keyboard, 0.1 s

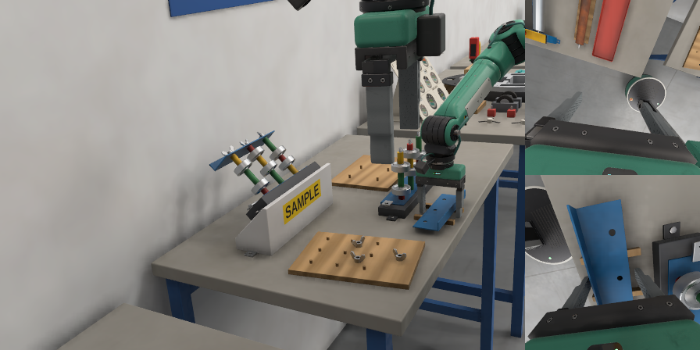R 395 595 1338, 0 100 0, -83 0 56, 81. L 121 158 556, 0 100 0, 43 0 90, 110. Base. Camera 611, -3 32 95, 99 10 0

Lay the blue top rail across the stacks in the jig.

R> s1 x40
